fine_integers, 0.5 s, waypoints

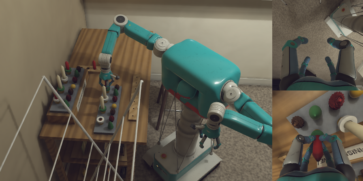R 395 -416 843, 3 -1 -100, 91 -40 3, 15, tips 0 -15 122, 14 0 121, 0 14 122, -15 0 122. L 306 337 963, -1 1 -100, 0 -100 -1, 70, tips 0 42 123, 41 0 123, 0 -41 123, -42 0 123. Base. Camera 1087 751 2100, -45 -56 -70, -78 63 0
39488,-41640,84300,26102,16991,325,1547,0,-1471,12183,1428,0,12141,0,1417,12175,-1461,0,12154,30592,33736,96341,-31352,-20,90,6979,0,4170,12337,4150,0,12307,0,-4149,12308,-4151,0,12308,0,0,0

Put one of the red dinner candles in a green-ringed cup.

39514,-41636,83846,26097,17004,331,78,0,99,11257,-673,-100,10941,0,-763,10799,739,-100,10853,30589,33737,96342,-31352,-21,91,7028,0,4207,12358,4202,0,12312,0,-4202,12312,-4202,0,12312,-19,0,-5
